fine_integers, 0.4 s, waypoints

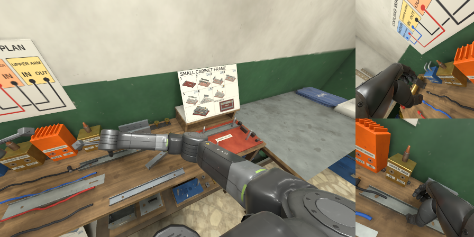R 541 142 76, 7 22 -97, 100 -1 7, 50, tips 15 14 125, 21 80 126, 4 79 125, -13 80 121, -27 82 109. L 500 480 242, 22 49 -85, -62 -60 -50, 45, tips 15 -17 124, 21 -76 126, 4 -77 125, -12 -77 122, -28 -79 109. Base. Head -22 39. Camera 79 -29 588, 71 -30 -64, -38 -93 1
54130,14201,7573,-21381,-21297,-3159,5005,1522,1437,12455,2124,7957,12563,422,7926,12519,-1271,7975,12132,-2738,8193,10902,50026,47968,24214,-24037,9394,-326,4487,1471,-1672,12439,2093,-7646,12567,411,-7670,12511,-1243,-7733,12166,-2752,-7920,10943,0,0,0,-3895,6837

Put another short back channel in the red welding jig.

54159,14051,6933,-21384,-21297,-3159,5425,1521,1137,12455,2124,8257,12563,422,8226,12519,-1271,8275,12132,-2738,8493,10902,49997,47946,24238,-24051,9400,-362,4544,1464,-1653,12440,2094,-7689,12617,407,-7683,12538,-1247,-7817,12161,-2742,-8021,10907,43,-79,-2,-3895,6837
